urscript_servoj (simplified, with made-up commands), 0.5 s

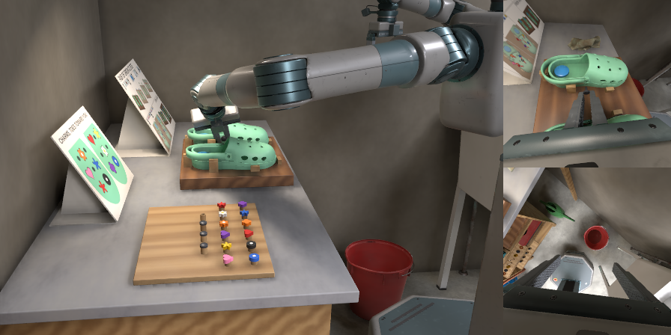R joints 99 33 -78 115 -76 102 -96, 507 -124 248, 0 0 -100, 0 -100 0, 128. L joints 51 86 -63 98 -59 43 144, 585 500 85, 50 -51 -70, -54 -81 20, 15. Torso joints 651. Base. Camera -581 1276 501, 75 -57 -34, -60 -80 0
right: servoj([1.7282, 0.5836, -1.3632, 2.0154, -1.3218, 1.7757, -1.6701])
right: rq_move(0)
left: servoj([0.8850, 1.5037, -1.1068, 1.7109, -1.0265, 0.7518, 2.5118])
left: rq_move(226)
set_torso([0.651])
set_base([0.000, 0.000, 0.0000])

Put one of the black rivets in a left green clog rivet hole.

left: servoj([0.8709, 1.5123, -1.1153, 1.7311, -1.0213, 0.7085, 2.5183])
left: rq_move(255)
set_base([0.000, 0.000, -0.0001])
